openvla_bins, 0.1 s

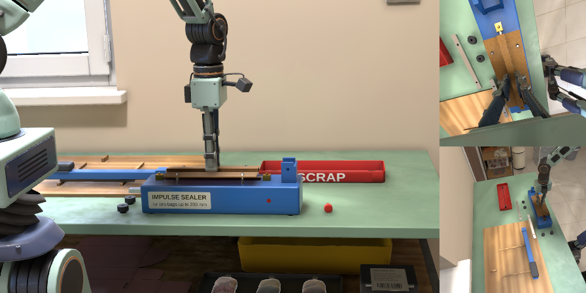R -16 31 1573, 4 97 24, -18 24 -95, 15. Base. Camera 504, -5 -97 -23

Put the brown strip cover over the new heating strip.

128 131 129 128 128 128 16 128 128 128
